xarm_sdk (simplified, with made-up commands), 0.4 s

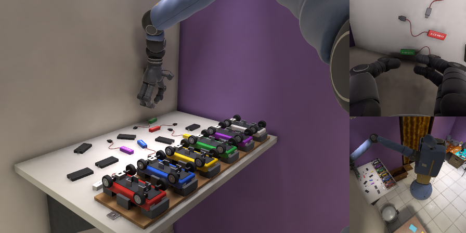R 405 -1124 885, 4 -16 -99, 51 85 -11, 30, tips 0 -27 159, 15 25 160, -15 25 160. Base. Camera 356 109 1231, -4 -95 -31, -100 3 3
arm.set_servo_cartesian([404.9, -1124.3, 884.9, -173.5, 6.6, 149.7])
arm.set_gripper_position(167)
arm.move_thumb(0.0, -27.1, 158.7)
arm.move_index(15.2, 25.3, 159.9)
arm.move_middle(-15.2, 25.4, 159.9)
base.move(0.0, 0.0, 0.0)

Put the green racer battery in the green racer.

arm.set_servo_cartesian([409.1, -1141.2, 851.1, -172.0, 8.6, 150.9])
arm.set_gripper_position(168)
arm.move_thumb(0.0, -27.5, 158.5)
arm.move_index(15.2, 24.9, 159.9)
arm.move_middle(-15.2, 25.5, 159.8)
base.move(0.0, -0.1, 0.0)
